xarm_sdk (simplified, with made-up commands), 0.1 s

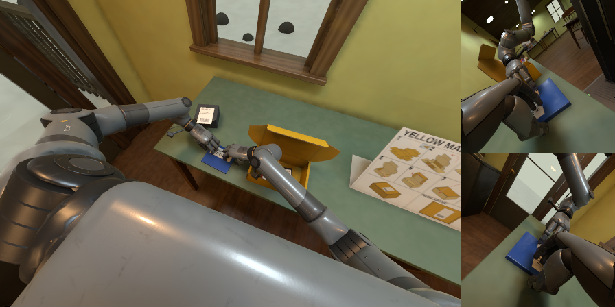R 430 143 26, 3 27 -96, 12 96 27, 36, tips 17 20 124, 26 73 125, 6 73 124, -15 73 121. L 447 269 27, -3 -27 -96, 14 95 -27, 36, tips 16 -21 124, 26 -72 125, 6 -73 124, -15 -73 121. Base. Head 21 60. Camera 113 24 685, 46 18 -87, 36 -93 0
right.set_servo_cartesian([430.4, 142.7, 26.5, 164.5, -0.2, 173.0])
right.set_gripper_position(319)
right.move_thumb(16.5, 20.4, 123.6)
right.move_index(25.9, 73.1, 124.9)
right.move_middle(5.6, 72.9, 124.4)
right.move_ring(-14.9, 73.2, 121.3)
left.set_servo_cartesian([446.5, 268.9, 26.6, -164.5, 0.4, 172.0])
left.set_gripper_position(315)
left.move_thumb(16.3, -20.7, 123.8)
left.move_index(25.9, -72.5, 124.6)
left.move_middle(5.6, -72.9, 124.4)
left.move_ring(-14.9, -73.1, 121.0)
base.move(0.0, 0.0, 0.0)
head.move(21.1, 60.1)

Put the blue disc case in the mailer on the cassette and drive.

right.set_servo_cartesian([430.5, 142.8, 26.3, 164.5, -0.2, 173.0])
right.set_gripper_position(317)
right.move_thumb(16.4, 20.3, 123.8)
right.move_index(25.8, 72.5, 124.9)
right.move_middle(5.6, 72.9, 124.7)
right.move_ring(-15.4, 73.0, 121.3)
left.set_servo_cartesian([446.6, 269.0, 25.4, -164.5, 0.4, 172.0])
left.set_gripper_position(318)
left.move_thumb(16.3, -20.3, 123.9)
left.move_index(25.7, -72.9, 124.9)
left.move_middle(5.6, -73.1, 124.7)
left.move_ring(-15.4, -73.9, 121.1)
